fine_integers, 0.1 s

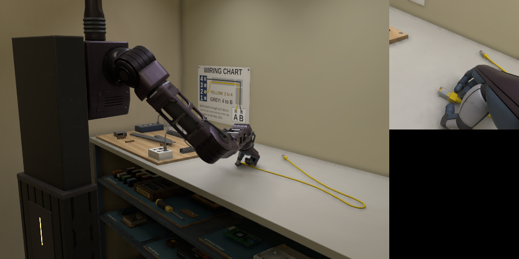R 572 -185 850, 6 40 -92, 99 -16 0, 14, tips 15 21 90, 14 58 91, 5 36 62, -8 34 55, -18 33 50. Base. Camera -640 -1015 1287, 73 65 -20, 67 -75 0
57200,-18530,85008,-21656,-18340,-4518,1402,1461,2070,9020,1409,5831,9131,540,3632,6228,-831,3375,5538,-1796,3303,4972,0,0,0

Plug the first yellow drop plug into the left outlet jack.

57264,-18477,84751,-21651,-18347,-4516,1424,1470,2049,9021,1384,5764,9125,541,3633,6238,-836,3375,5539,-1783,3310,4969,-4,-3,0
